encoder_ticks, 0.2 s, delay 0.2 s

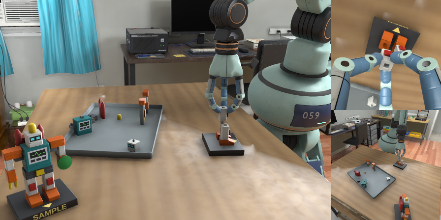R joints 59 25 114 15 37 -56, 219 -382 113, 3 2 -100, 96 -27 2, 16, tips 0 -14 146, 14 8 146, -16 9 146. Torso joints 269. Base. Camera 1053 -667 423, -93 14 -35, 14 99 1
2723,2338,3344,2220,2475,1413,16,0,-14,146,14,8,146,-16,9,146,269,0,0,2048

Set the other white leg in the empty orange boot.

2719,2366,3350,2232,2440,1402,1,0,-6,143,0,3,139,-4,3,140,269,0,0,2048
